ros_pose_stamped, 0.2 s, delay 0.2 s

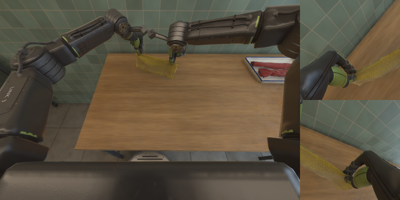R 587 -118 166, 7 0 -100, 92 -38 7, 0, tips 13 34 125, 25 48 125, 6 51 125, -10 43 56, -22 42 51. L 665 59 165, 2 -6 -100, -92 38 -5, 1, tips 16 -36 125, 24 -50 126, 7 -52 125, -10 -43 56, -22 -42 51. Base. Head 0 57. Camera 94 0 546, 54 0 -84, 0 -100 0
right_pose: {position: {x: 0.5867, y: -0.1184, z: 0.1661}, orientation: {x: 0.829, y: 0.558, z: 0.031, w: 0.019}}
right_gripper: {position: 0.0005}
right_thumb: {thumb_x: 0.0128, thumb_y: 0.0340, thumb_z: 0.1251}
right_index: {index_x: 0.0250, index_y: 0.0480, index_z: 0.1250}
right_middle: {middle_x: 0.0062, middle_y: 0.0509, middle_z: 0.1254}
right_ring: {ring_x: -0.0101, ring_y: 0.0428, ring_z: 0.0561}
right_little: {little_x: -0.0219, little_y: 0.0420, little_z: 0.0512}
left_pose: {position: {x: 0.6651, y: 0.0591, z: 0.1652}, orientation: {x: 0.555, y: -0.831, z: 0.033, w: 0.008}}
left_gripper: {position: 0.0006}
left_thumb: {thumb_x: 0.0162, thumb_y: -0.0357, thumb_z: 0.1252}
left_index: {index_x: 0.0236, index_y: -0.0502, index_z: 0.1255}
left_middle: {middle_x: 0.0068, middle_y: -0.0524, middle_z: 0.1255}
left_ring: {ring_x: -0.0100, ring_y: -0.0430, ring_z: 0.0558}
left_little: {little_x: -0.0218, little_y: -0.0417, little_z: 0.0510}
base: {forward: 0.0000, left: 0.0000, turn_left: 0.000}
head: {pan: -0.002, tilt: 0.999}

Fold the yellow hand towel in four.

right_pose: {position: {x: 0.5714, y: -0.1560, z: 0.1663}, orientation: {x: 0.859, y: 0.511, z: 0.035, w: 0.028}}
right_gripper: {position: 0.0000}
right_thumb: {thumb_x: 0.0164, thumb_y: 0.0556, thumb_z: 0.1173}
right_index: {index_x: 0.0212, index_y: 0.0393, index_z: 0.1214}
right_middle: {middle_x: 0.0053, middle_y: 0.0414, middle_z: 0.1203}
right_ring: {ring_x: -0.0106, ring_y: 0.0424, ring_z: 0.0556}
right_little: {little_x: -0.0215, little_y: 0.0419, little_z: 0.0512}
left_pose: {position: {x: 0.6682, y: 0.0141, z: 0.1658}, orientation: {x: 0.510, y: -0.859, z: 0.046, w: 0.001}}
left_gripper: {position: 0.0000}
left_thumb: {thumb_x: 0.0174, thumb_y: -0.0569, thumb_z: 0.1174}
left_index: {index_x: 0.0210, index_y: -0.0409, index_z: 0.1216}
left_middle: {middle_x: 0.0056, middle_y: -0.0434, middle_z: 0.1207}
left_ring: {ring_x: -0.0099, ring_y: -0.0426, ring_z: 0.0558}
left_little: {little_x: -0.0214, little_y: -0.0417, little_z: 0.0510}
base: {forward: 0.0001, left: 0.0001, turn_left: 0.000}
